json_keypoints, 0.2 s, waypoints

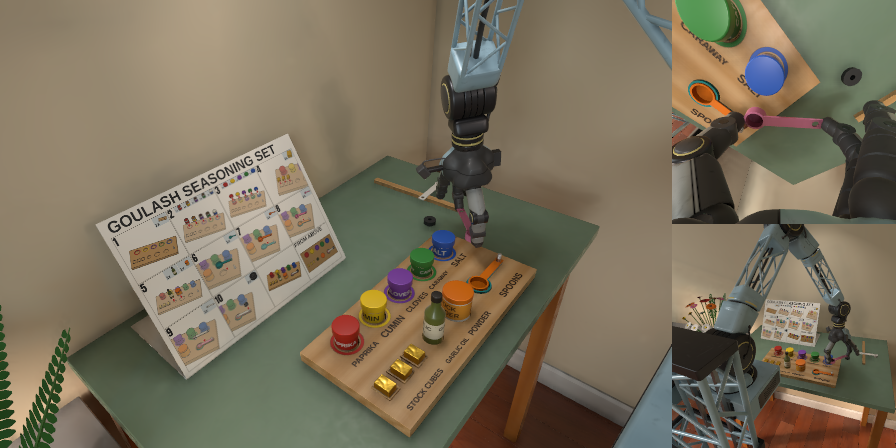R 596 -255 90, -7 -8 -99, 77 -64 0, 105, tips 0 -66 176, 30 109 170, 0 62 178, -30 105 171. Camera 166 518 686, 60 -55 -58, -70 -72 -5
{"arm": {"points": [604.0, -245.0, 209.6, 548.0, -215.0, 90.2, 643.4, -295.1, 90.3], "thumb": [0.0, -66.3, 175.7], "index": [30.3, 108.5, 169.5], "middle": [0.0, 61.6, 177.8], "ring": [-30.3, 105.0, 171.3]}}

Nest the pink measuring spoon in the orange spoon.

{"arm": {"points": [550.1, -215.9, 211.2, 515.9, -169.7, 92.4, 557.3, -271.4, 91.7], "thumb": [0.0, -61.5, 176.0], "index": [30.3, 108.2, 169.7], "middle": [0.0, 54.4, 177.9]}}
